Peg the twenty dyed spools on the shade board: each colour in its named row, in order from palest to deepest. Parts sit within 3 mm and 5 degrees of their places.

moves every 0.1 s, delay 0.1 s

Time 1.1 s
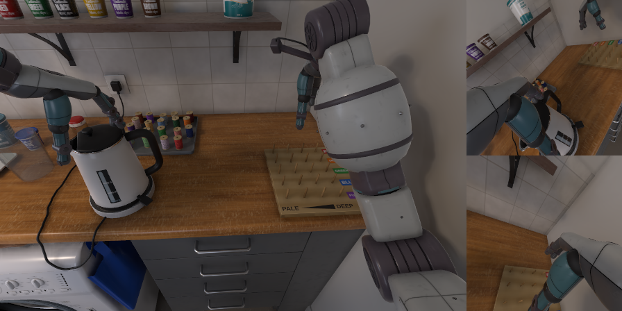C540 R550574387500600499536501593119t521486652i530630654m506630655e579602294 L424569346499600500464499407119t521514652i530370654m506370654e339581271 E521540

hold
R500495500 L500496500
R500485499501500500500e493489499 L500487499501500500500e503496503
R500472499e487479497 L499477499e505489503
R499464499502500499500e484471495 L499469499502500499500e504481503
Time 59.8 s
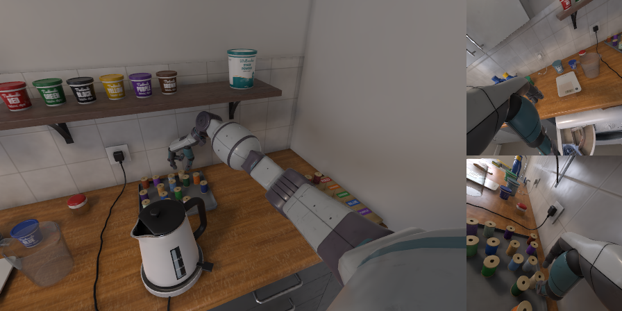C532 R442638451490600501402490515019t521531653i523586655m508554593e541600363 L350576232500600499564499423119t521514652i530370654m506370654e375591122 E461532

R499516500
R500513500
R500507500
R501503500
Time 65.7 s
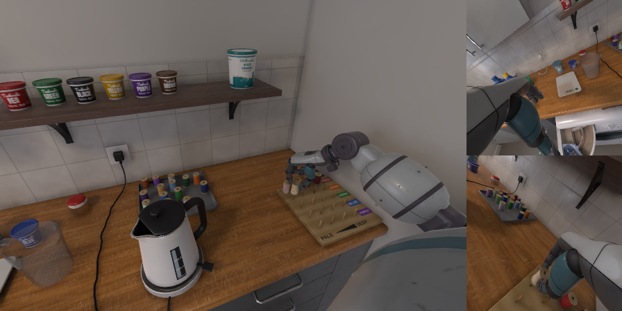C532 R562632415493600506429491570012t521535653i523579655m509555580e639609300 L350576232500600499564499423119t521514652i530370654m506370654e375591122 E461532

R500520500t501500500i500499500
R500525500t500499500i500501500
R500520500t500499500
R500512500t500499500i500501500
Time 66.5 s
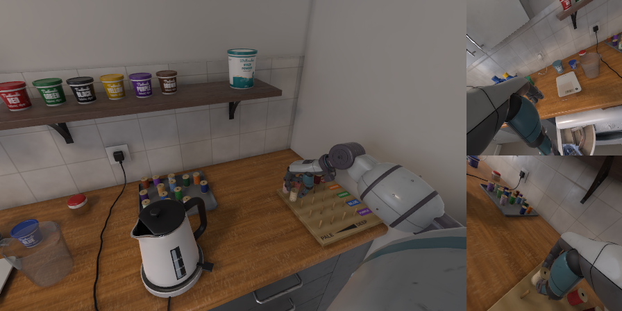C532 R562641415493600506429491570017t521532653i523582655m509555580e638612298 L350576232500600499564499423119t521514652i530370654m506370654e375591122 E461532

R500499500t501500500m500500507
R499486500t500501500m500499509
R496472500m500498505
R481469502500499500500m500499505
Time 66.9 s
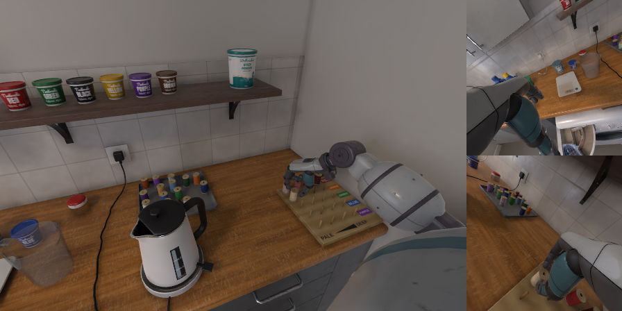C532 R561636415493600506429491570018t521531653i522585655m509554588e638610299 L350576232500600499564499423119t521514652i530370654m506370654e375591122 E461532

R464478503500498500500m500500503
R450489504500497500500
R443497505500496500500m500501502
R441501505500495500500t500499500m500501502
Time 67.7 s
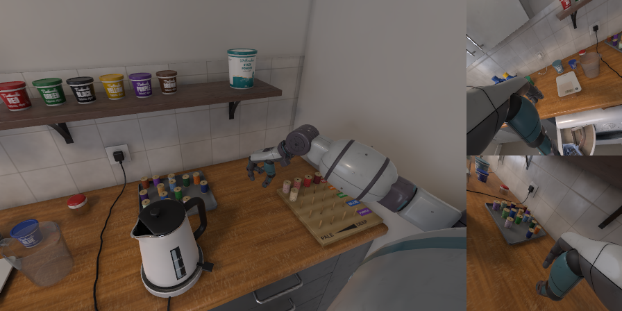C532 R520630418494600505422492562019t521530653i522585655m509554592e629597327 L350576232500600499564499423119t521514652i530370654m506370654e375591122 E461532

R451500504501495502500e474501527
R451502504500494502500e466515523
R448501505500494501500e459522523
R444501505501494501500e453525523
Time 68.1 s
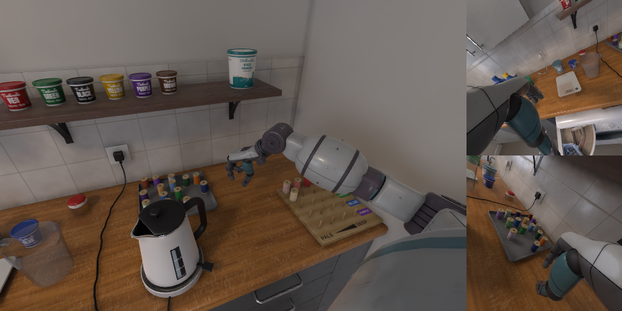C532 R503631420493600504418491557019t521530653i522585655m509554592e620598335 L350576232500600499564499423119t521514652i530370654m506370654e375591122 E461532

R441502504501494501500e449525522
R440499505501493501500e446522521
R440499505501493501500
R440502505500494500500
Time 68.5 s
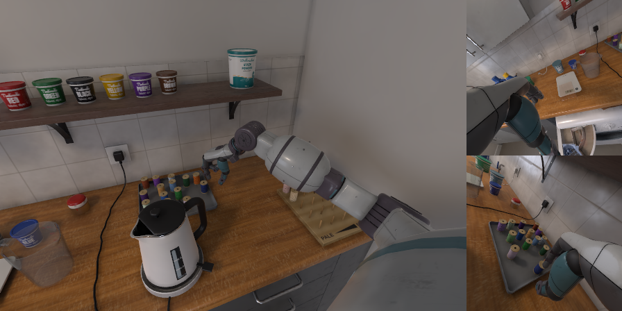C532 R480631422492600504413491549019t521530653i522585655m509554592e600607344 L350576232500600499564499423119t521514652i530370654m506370654e375590122 E461532

R440501505501494500500
R440500505501494501500
R440501504501495501500
R441501505501495501500
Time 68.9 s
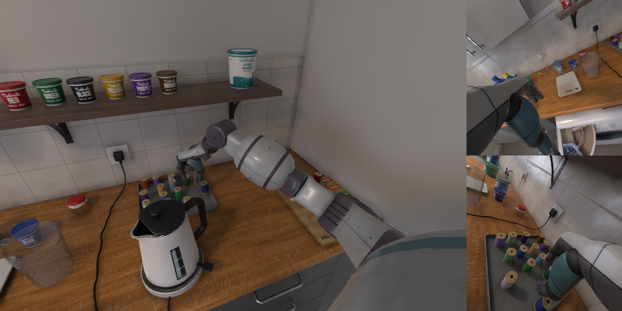C532 R455631424491600503409491541019t521530653i522585655m509554592e576612351 L350576232500600499564499423119t521514652i530370654m506370654e375590121 E461532

R442503505501496501500
R444505505501496500500
R455509503
R470512502
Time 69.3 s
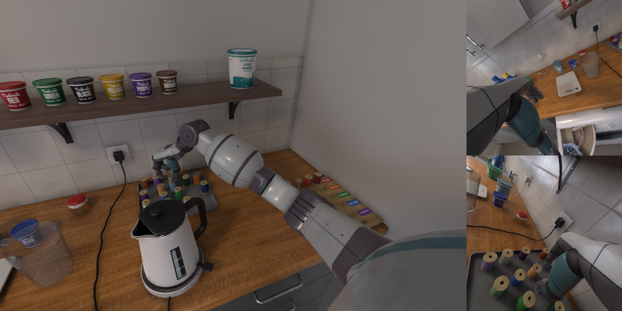C532 R432633425491600502407491535019t521530653i522585655m509554592e554612355 L350576232500600499564499423119t521514652i530370654m506370654e375591122 E461532

R487511502500500501500
R497505501
hold
hold
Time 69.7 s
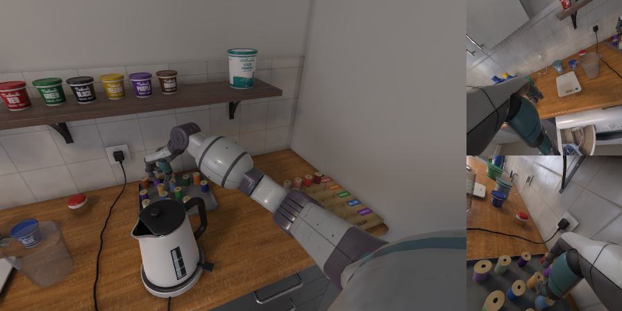C532 R426636426491600502407491535019t521530653i522585655m509554592e546612356 L350576232500600499564499423119t521514652i530370654m506370654e375591122 E461532

hold
hold
R499504500
R498507501
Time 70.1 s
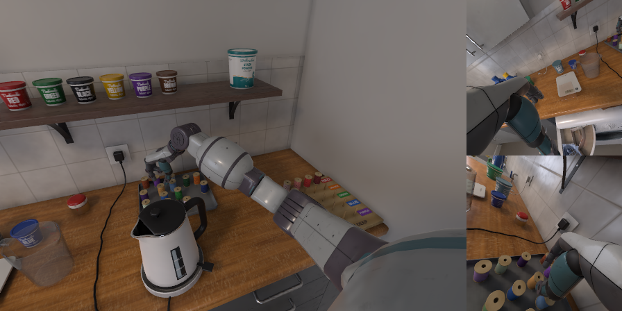C532 R426636426491600503407490535019t521530653i522585655m509554592e546613355 L350576232500600499564499423119t521514652i530370654m506370654e375591122 E461532

R498513501
R499516501
R500518500
R500513500
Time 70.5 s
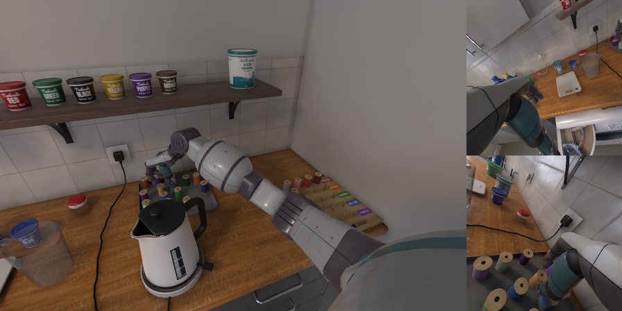C532 R426642426491600502407491535019t521530653i522585655m509554592e545615354 L350576232500600499564499423119t521514652i530370654m506370654e375591122 E461532

R500506500
hold
hold
Rt500501500i500497500
Rt500504500i501494500
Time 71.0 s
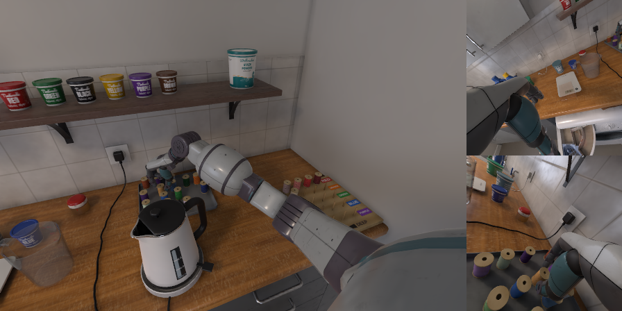C532 R426644426491600502407490535019t521530653i522585655m509554592e545615354 L350576232500600499564499423119t521514652i530370654m506370654e375591122 E461532

R500500500500501500500i501494500
Rt500504500i501494500
Rt500501500i500497500
R500498500t500503500i500496499
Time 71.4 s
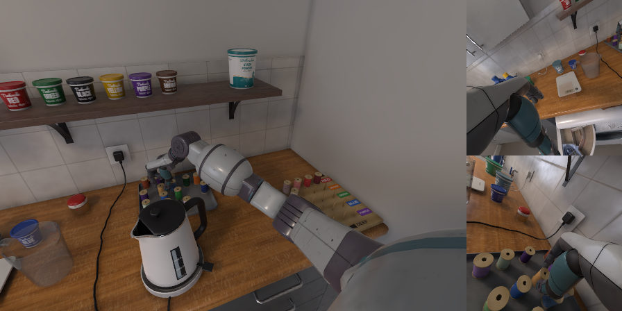C532 R426644426491600503407490536013t521533653i523580655m509554592e546615354 L350576232500600499564499423119t521514652i530370654m506370654e375591122 E461532

R500483500t501507498i501492497m500500497
R501467500t501511498i502490497m500499496
R504461500
R509470499500501500500t501511498i502490498m500500496
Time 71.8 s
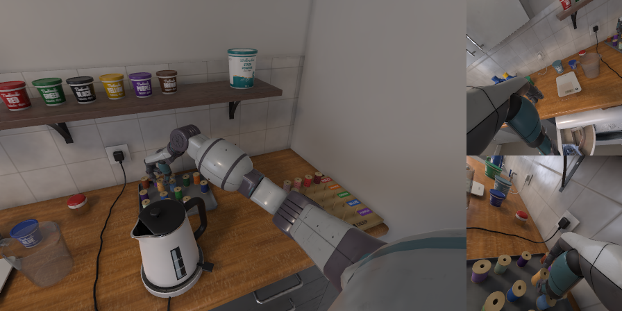C532 R426634426491600503407490536011t522534653i524578655m509554589e546612356 L350576232500600499564499423119t521514652i530370654m506370654e375591122 E461532

R524482498500503500500i501490498m500500496
R539489499500506500500m500500496
R553495499500510500500m500500496
R558498497499512500500
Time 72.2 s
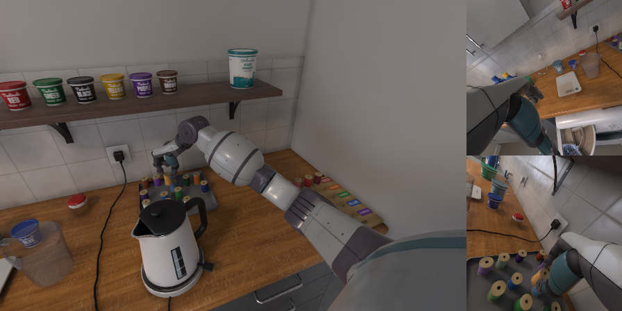C532 R440628426491599504410490543011t522534653i523578655m509554584e559612355 L350576232500600499564499423119t521514652i530370654m506370654e375591122 E461532

R561498497499513500500m500500496
R560499496499514500500
R559499497500516499500m500501497
R559499497500517499500
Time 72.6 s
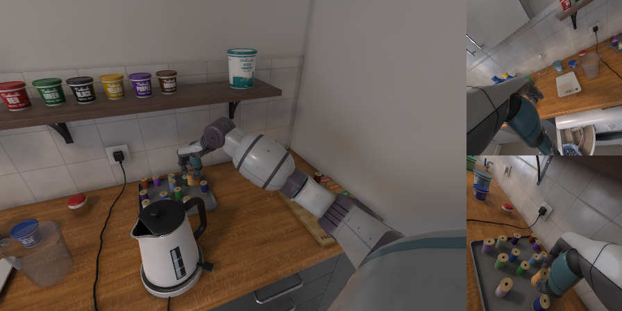C532 R461627424491599505419490558011t522534653i523578655m509554581e576612351 L350576232500600499564500423119t521514652i530370654m506370654e375591122 E461532

R559499497499518499500
R560499497499519500500
R559499497499519500500
R560499497500519499500
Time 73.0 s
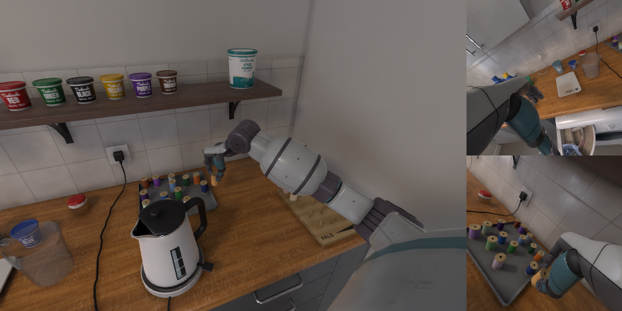C532 R485627423493599507437490577012t522534653i523578655m509555580e597610344 L350576232500600499564500423119t521514652i530370654m506370654e375591122 E461532

R559499497500520499500
R559499498499520499500
R559499498499520499500
R560500498499519499500
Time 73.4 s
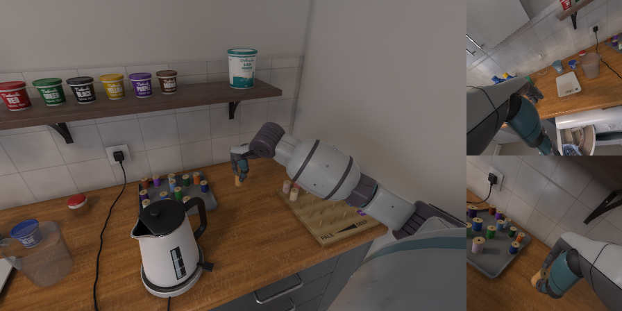C532 R509626422495599509460490591012t522534653i523578655m509555580e616604335 L350576232500600499564500423119t521514652i530370654m506370654e375591122 E461532

R560500497500519499500
R561499497500519498500
R560499498499518498500
R560499498499517499500
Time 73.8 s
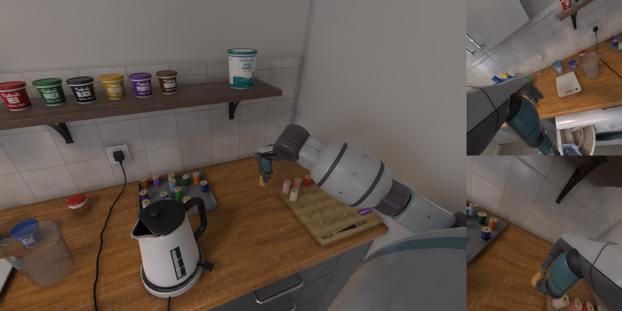C532 R534625421498599510485490598012t522534653i523578655m509555580e628602324 L350576232500600499564500423119t521514652i530370654m506370654e375591122 E461532

R560500498499516499500
R561500498500515498500
R560501498500513498500
R556504498500511499500
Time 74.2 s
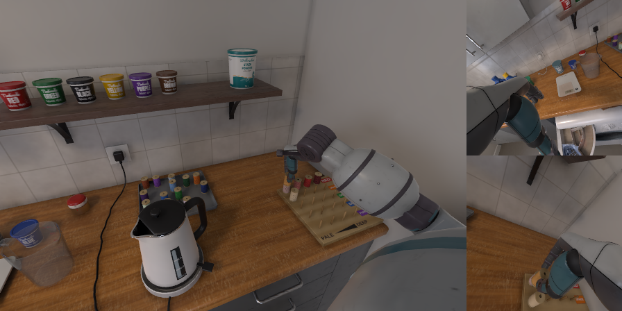C532 R558625420500599510505490599012t522534653i523578655m509555580e634607311 L350576232500600499564500423119t521514652i530370654m506370654e375591122 E461532

R544510498499508499500e507508477
R530514499499505499500
R515511500
hold
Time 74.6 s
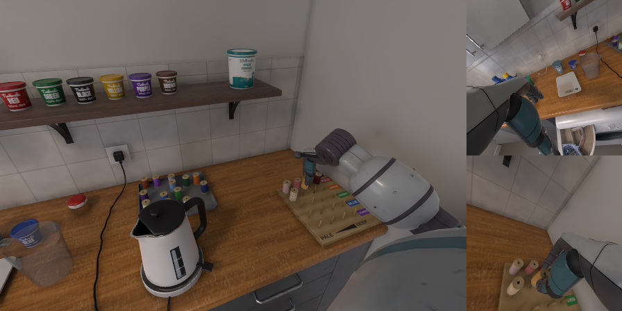C532 R574629419501600509515491598012t522534653i523578655m509555580e637612300 L350576232500600499564499423119t521514652i530370654m506370654e375591122 E461532

hold
R500500500500500499500
hold
R500501501499500500500
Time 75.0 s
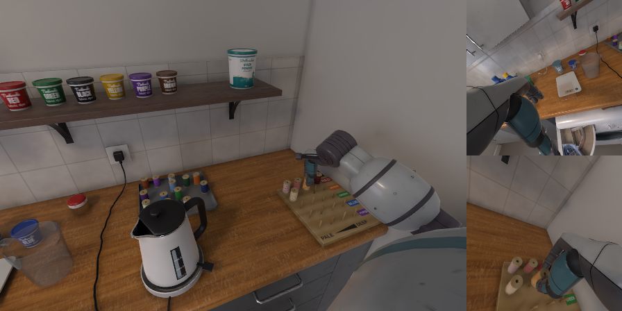C532 R574629419502600509515490598012t522534653i523578655m509555580e637611300 L350576232500600499564499423119t521514652i530370654m506370654e375591122 E461532

R499501502497500500500
R499501503
R500502502
R500505501499500500500
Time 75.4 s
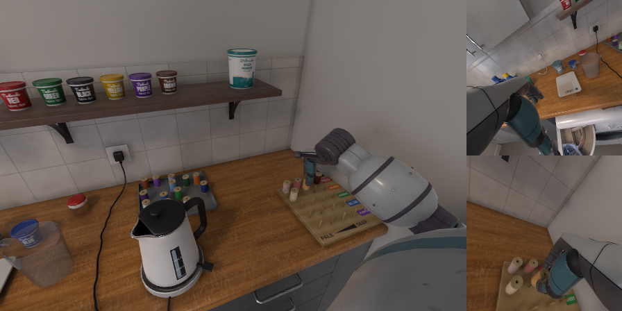C532 R574629420502600507515493599012t522534653i523578655m509555580e637610302 L350576232500600499564499423119t521514652i530370654m506370654e375591122 E461532

R500506500
R500505500
hold
hold
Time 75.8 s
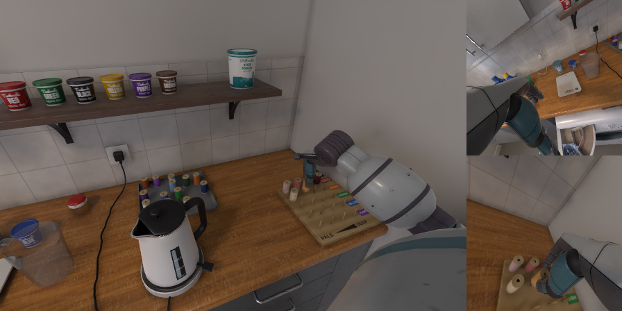C532 R574631420502600506515494599012t522534653i523578655m509555580e636611302 L350576232500600499564499423119t521514652i530370654m506370654e375591122 E461532

hold
R500511500t500505499i501495499
R500521500t499500500i500499500
R500525500t500499500i500501500
R500519500t500499500
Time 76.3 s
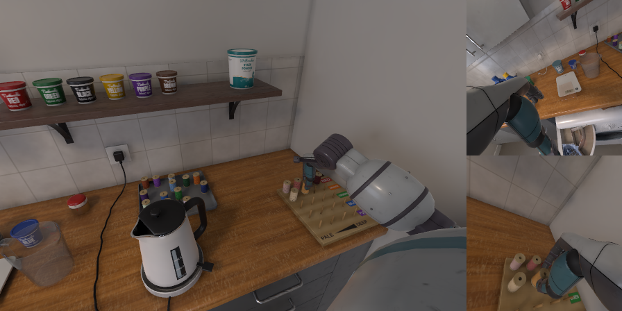C532 R574636420502600506515494599013t521533653i523579655m509555580e636613300 L350576232500600499564499423119t521514652i530370654m506370654e375591122 E461532

R500512500i500501500
Rt501499500i500501500
Rt500495500i499505500m500500501
Ri499506500m500499506
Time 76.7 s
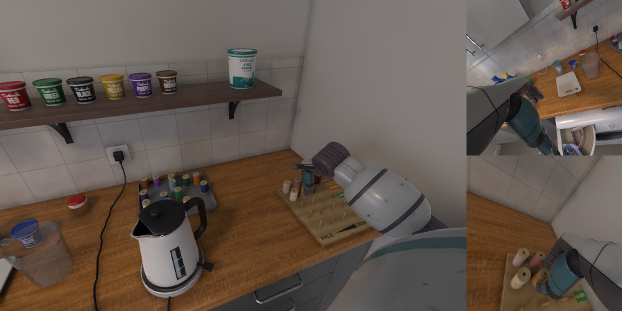C532 R574641420502600506515494599015t521532653i523580655m509555580e635614299 L350576232500600499564499423119t521514652i530370654m506370654e375591122 E461532

Rt500498500i499504500m500500507
R500499500t500501500m500500508
R499487500t500502500m500500506
R496473500t500502500m500500506e503488511
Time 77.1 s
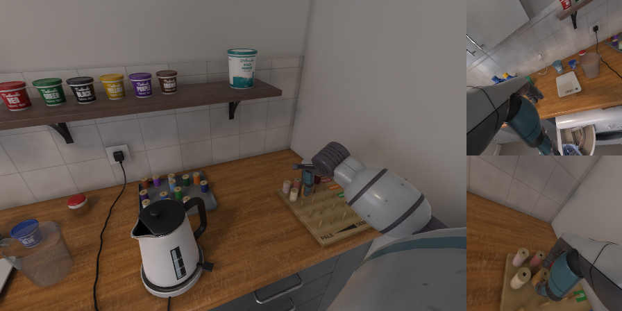C532 R574641420502600506515494599021t521529654i522586655m509554586e635614299 L350576232500600499564499423119t521514652i530370654m506370654e375591122 E461532

R484470504500499500500m500500503
R468479507500498500500m499500503
R454490510500497500500
R447497512500496500500
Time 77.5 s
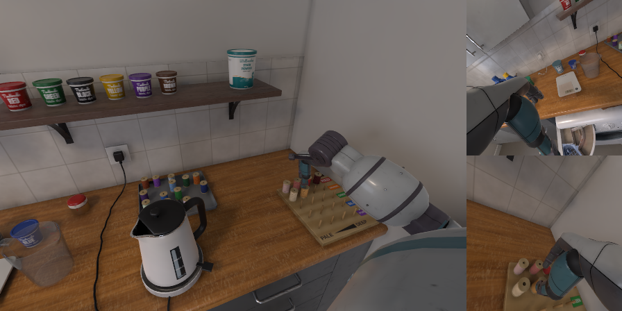C532 R567631422501600506514493599019t521531654i522586655m509554592e635610307 L350576232500600499564499423119t521514652i530370654m506370654e375591122 E461532

R445501513500495500500
R444501512501494500500
R444501512501493501500
R444501512501493502500
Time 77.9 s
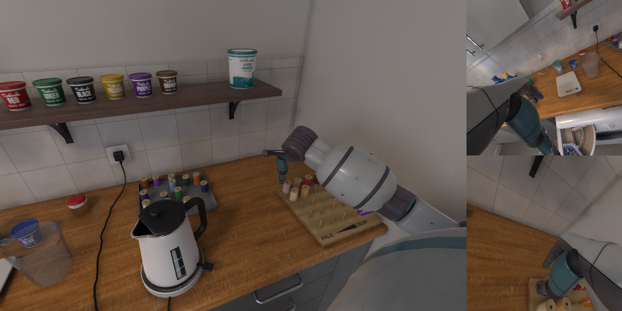C532 R543630427502600507506493600019t521531654i522586655m508554593e625604325 L350576232500600499564499423119t521514652i530370654m506370654e375591122 E461532

R444501512501492502500
R443502512501492501500
R443502512501492501500
R443501512501492501500
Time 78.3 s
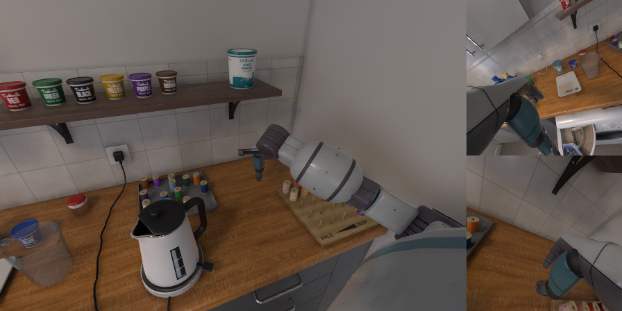C532 R524631431501600508497492600019t521531654i522586655m508554593e614606334 L350576232500600499564499423119t521514652i530370654m506370654e375591122 E461532

R443501512501492501500
R443501513501493501500
R443502512501493501500
R443502512501493501500
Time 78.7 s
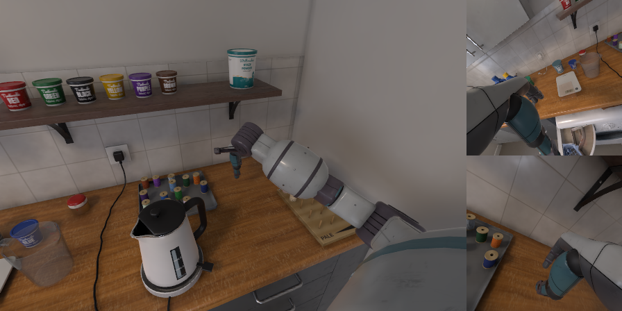C532 R501631436500600508487492599019t521531654i522586655m508554593e596612343 L350576232500600499564499423119t521514652i530370654m506370654e375591122 E461532

R443502512501493501500
R444502512501494501500e453504514
R445503512501495501500
R447505511501495501500
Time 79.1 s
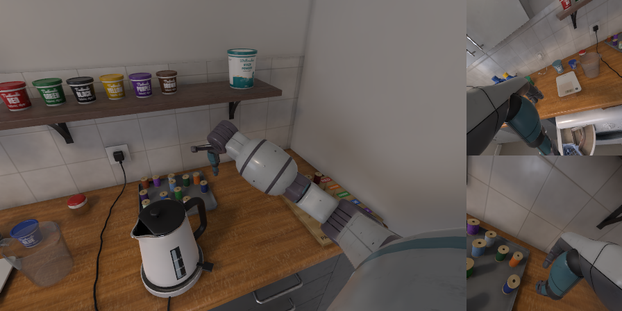C532 R478632441499600508478492597019t521531654i522586655m508554593e576615349 L350576232500600499564499423119t521514652i530370654m506370654e375591122 E461532

R458510509
R472513506501498501500
R486511503
hold
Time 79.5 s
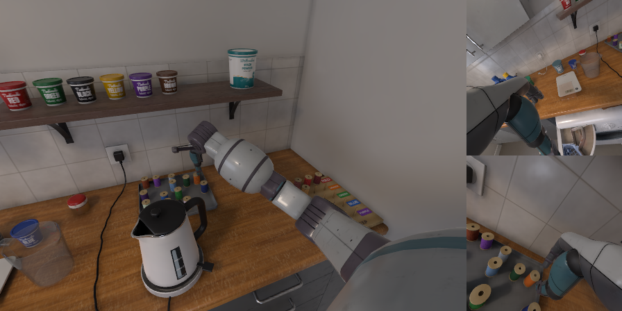C532 R462635445498600508474491596019t521531654i522586655m508554593e561616352 L350577232500600499564499423119t521514652i530370654m506370654e375591122 E461532

hold
hold
hold
hold
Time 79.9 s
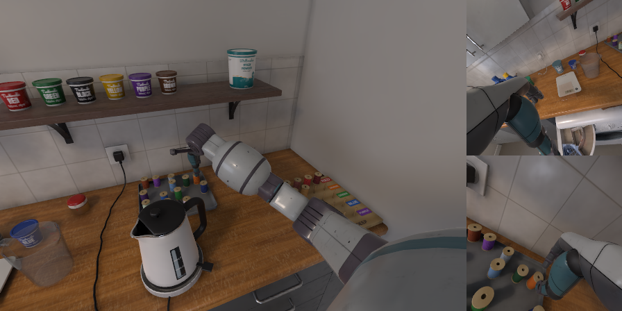C532 R460636445498600509474491596019t521531654i522586655m508554593e560617352 L350576232500600499564499423119t521514652i530370654m506370654e375591122 E461532

R499509501
R499517502
R500522501
R500517501
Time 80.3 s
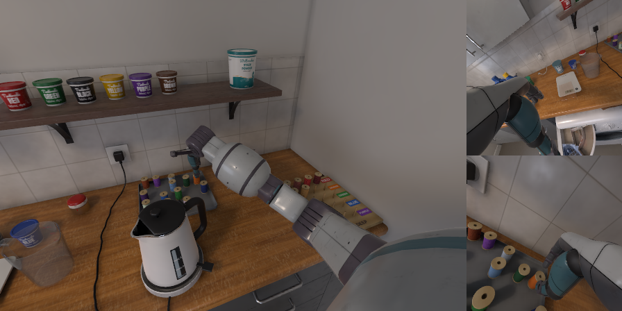C532 R460640446498600509474491596019t521531654i522586655m508554593e559618351 L350576232500600499564499423119t521514652i530370654m506370654e375591122 E461532

R500510500
hold
hold
hold
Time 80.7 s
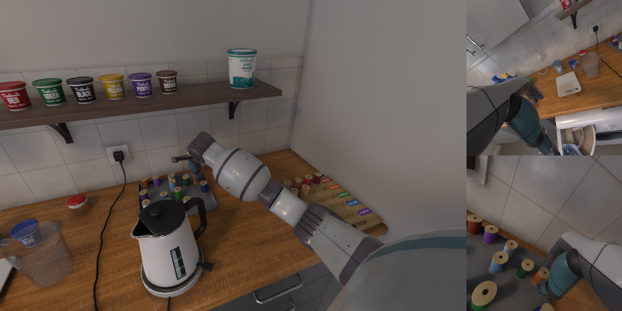C532 R460645446498600509474491596019t521531654i522586655m508554593e560619350 L350576232500600499564499423119t521514652i530370654m506370654e375591122 E461532

Rt500504500i501494500
R500500500500501500500t500506500i501492500
Ri501492500
R499500500t500502500
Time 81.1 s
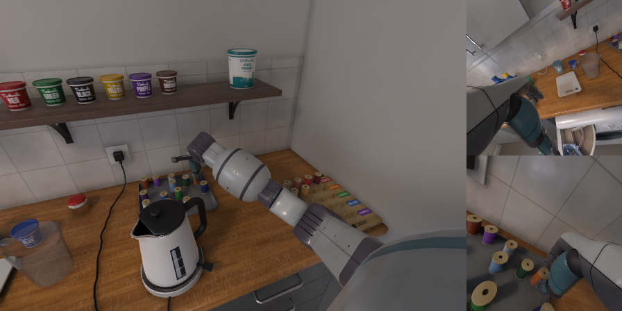C532 R460644446498600509474491596013t521534654i523581656m508554593e560619350 L350576232500600499564499423119t521514652i530370654m506370654e375591122 E461532

Rt501504499i501494498m500500499
R500498500t501508498i501491497m501500496
R501483500t501512497i502489497
R504466499i501490497m500500496
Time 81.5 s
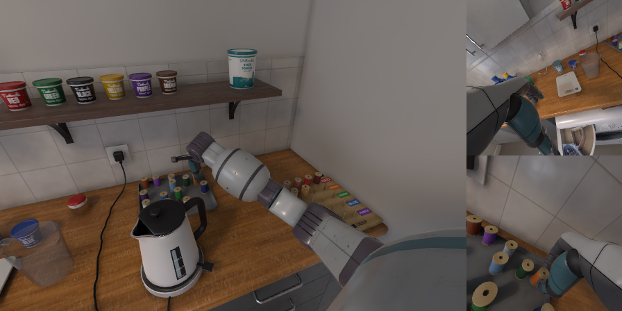C532 R460643446498600509475491596011t521534654i523578655m509554590e559619350 L350576232500600499564499423119t521514652i530370654m506370654e375591122 E461532

R516459497500501500500t501513497i501489497m500500496e514485509
R531467494500502500500m500500496
R546480493500503500500t502512497m500500496
R554490491499504500500
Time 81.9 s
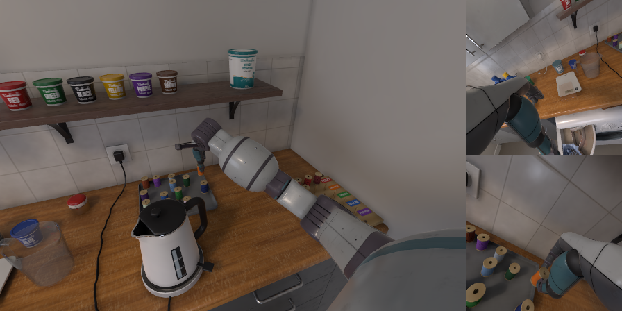C532 R468629444498599510476490597011t521535653i523578655m509554586e565615352 L350576232500600499564499423119t521514652i530370654m506370654e375591122 E461532

R558497491499506500500m500500496
R557499491499507500500
R557500490499507499500m500500496
R557499490499507499500
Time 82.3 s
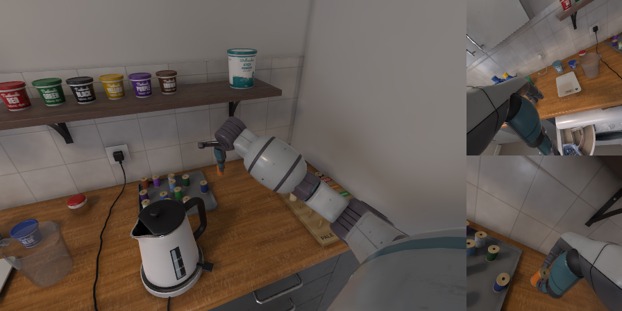C532 R490628441498599510484490598011t521535653i523578655m509554582e584613347 L350576232500600499564500423119t521514652i530370654m506370654e375591122 E461532

R558499490499508499500m500501498e549486483
R558499491499508500500
R558499491499508500500
R558500490499509500500
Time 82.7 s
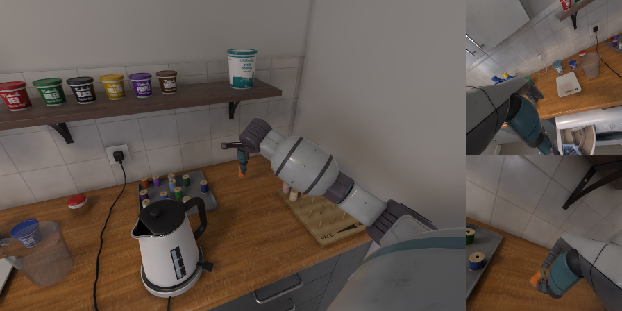C532 R516627436499600510496490599011t521535653i523578655m509555579e608607338 L350576232500600499564500423119t521514652i530370654m506370654e375591122 E461532

R557499490500509499500
R557499490500508499500
R557499490499508499500
R557499491499509499500
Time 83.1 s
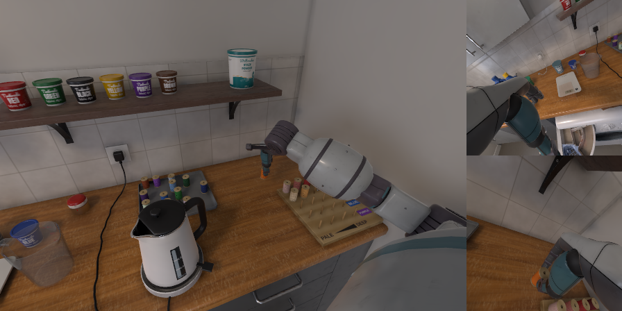C532 R537627433500599510506490599011t521535653i523578655m509555579e621603331 L350576232500600499564500423119t521514652i530370654m506370654e375591122 E461532

R557498491499508499500
R558499491499508499500
R558499491500507499500
R558500490500507499500
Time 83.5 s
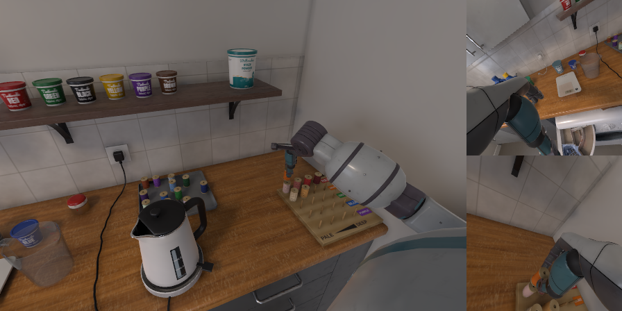C532 R560626429501600510517490598011t521535653i523578655m509555579e631604318 L350576232500600499564500423119t521514652i530370654m506370654e375591122 E461532

R556501490500506499500
R553503491499505499500
R541508494499503499500e508507476
R527512496500502499500e505505483
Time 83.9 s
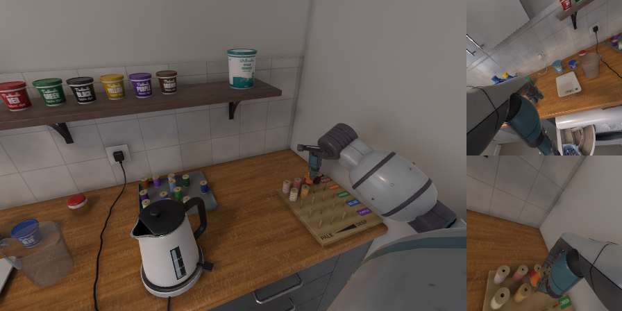C532 R581626425501600509524491597011t521535653i523578655m509555579e636610304 L350576232500600499564500423119t521514652i530370654m506370654e375591122 E461532

R512510498
R504506499500501499500
R500500501
Rt503512497m500501499
